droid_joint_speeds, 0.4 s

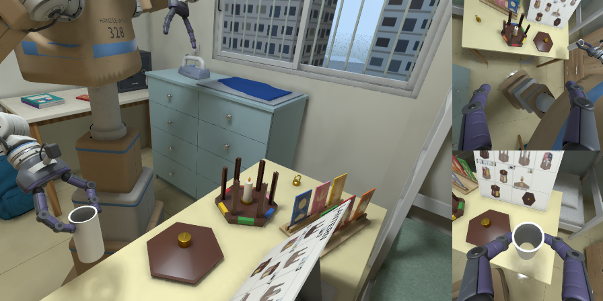R joints -52 -2 52 127 -37 -19 127, 168 -514 218, 71 -29 -64, -38 -93 0, 44, tips 0 -30 146, 0 31 146. L joints 107 36 -57 141 -80 24 -94, 263 100 521, 14 -47 -87, -55 -77 33, 126, tips 0 75 146, 0 -74 147. Torso joints 656. Base. Camera 437 -918 597, 2 89 -45, 100 2 7

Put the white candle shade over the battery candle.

[0.18, 0.30, -0.26, 0.49, -0.22, -0.53, 0.34, 0.77, 0.000, 0.000, 0.000, 0.000, 0.000, 0.000, 0.00, 0.00, 0.00, 0.00, 0.00, 0.00, 0.00, 0.00, 0.000, 0.000, 0.000, 0.000, 0.000, 0.000, 0.000, 0.000, 0.000, 0.000]
